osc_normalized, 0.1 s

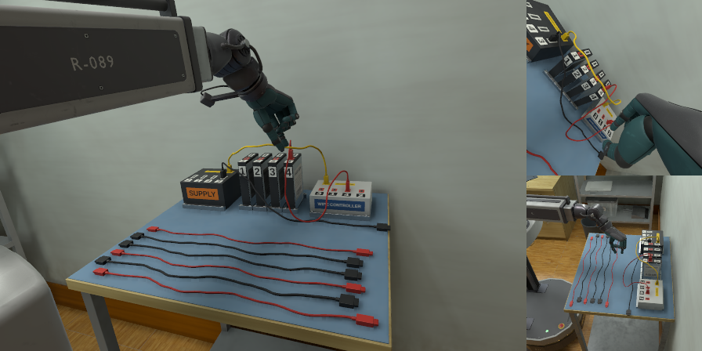R 657 -125 231, 0 -35 -94, 100 -1 1, 5, tips 15 30 122, 15 64 123, 6 36 87, -8 31 79, -18 32 71. Base. Camera 1 -329 386, 88 35 -31, 34 -94 -9

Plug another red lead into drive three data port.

[-0.017, 0.139, -0.033, -0.042, 0.000, 0.000, 0.90, 0.000, 0.000, 0.000, 0.000, 0.000, 0.000, 0.000, 0.000, 0.000, 0.000, 0.000, 0.000, 0.000, 0.000, 0.000, 0.000, 0.000, 0.000]
